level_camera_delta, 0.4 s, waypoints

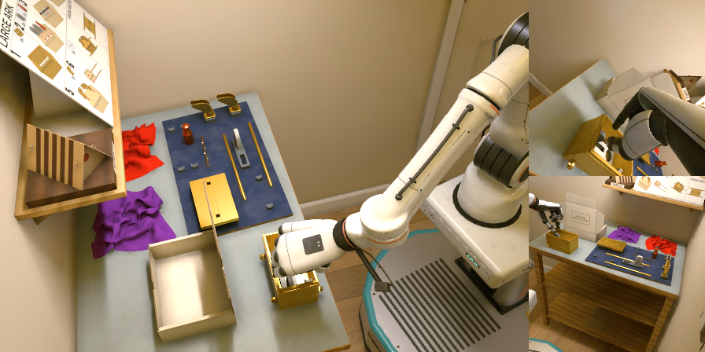R -3 1015 590, -20 92 33, -97 -14 -22, 6, tips 21 46 177, 22 87 178, 9 60 99, -14 58 86, -31 55 80. Camera 1136, -5 76 65, 100 6 0

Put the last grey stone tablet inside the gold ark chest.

R481479563500500496501t500500500i500499500m500500505r500498506l501500504
